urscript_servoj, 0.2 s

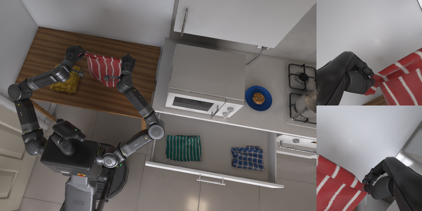R joints 137 51 -91 97 65 -61 56, 613 -222 1230, 60 12 -79, 80 -1 60, 0, tips 12 38 124, 24 49 125, 5 55 126, -10 43 56, -22 42 51. L joints 125 25 -75 91 50 -76 66, 618 41 1231, 60 -15 -79, -80 2 -60, 0, tips 15 -39 124, 21 -52 126, 3 -52 126, -13 -47 122, -28 -49 109. Torso joints 180. Base. Camera -76 -457 2441, 34 0 -94, 14 -99 5
servoj([2.3994, 0.8843, -1.5833, 1.6954, 1.1399, -1.0669, 0.9799]) # right
rq_move(255) # right
set_thumb([0.012, 0.038, 0.124]) # right
set_index([0.024, 0.049, 0.125]) # right
set_middle([0.005, 0.055, 0.126]) # right
set_ring([-0.010, 0.043, 0.056]) # right
set_little([-0.022, 0.042, 0.051]) # right
servoj([2.1899, 0.4416, -1.3028, 1.5897, 0.8782, -1.3329, 1.1528]) # left
rq_move(255) # left
set_thumb([0.015, -0.039, 0.124]) # left
set_index([0.021, -0.052, 0.126]) # left
set_middle([0.003, -0.052, 0.126]) # left
set_ring([-0.013, -0.047, 0.122]) # left
set_little([-0.028, -0.049, 0.109]) # left
set_torso([0.180])
set_base([0.000, 0.000, 0.0000])

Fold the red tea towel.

servoj([2.4417, 0.9114, -1.5588, 1.7534, 1.1299, -1.0988, 1.0015]) # right
set_thumb([0.020, 0.076, 0.104]) # right
set_index([0.018, 0.032, 0.116]) # right
set_middle([0.005, 0.036, 0.115]) # right
set_little([-0.021, 0.041, 0.052]) # right
servoj([2.2350, 0.4596, -1.2888, 1.6458, 0.8828, -1.3684, 1.1802]) # left
set_thumb([0.020, -0.076, 0.104]) # left
set_index([0.019, -0.030, 0.115]) # left
set_middle([0.005, -0.041, 0.119]) # left
set_base([0.000, 0.000, -0.0003])
